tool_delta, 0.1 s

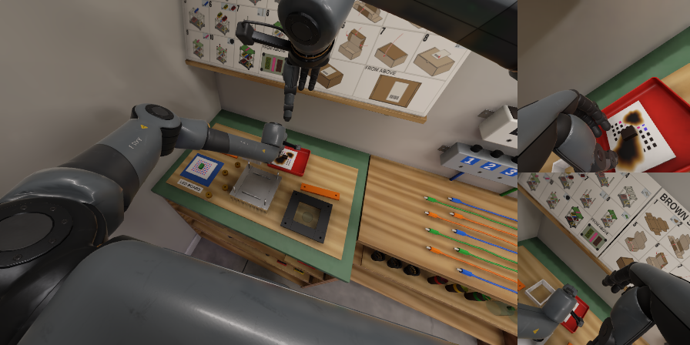R 77 258 377, 0 100 0, 27 0 96, 96, tips 17 -13 122, 29 106 123, 6 107 125, -18 107 121. L 92 639 548, 0 100 0, -27 0 -96, 30, tips 16 -23 124, 26 -70 125, 6 -70 125, -13 -41 63. Base. Head 16 56. Camera 712, 0 83 56, 100 0 0

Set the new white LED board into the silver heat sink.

R501500500500500500500 L455519493500500478501t501500500i500500500m500501500r500501503 B500500500 E500500
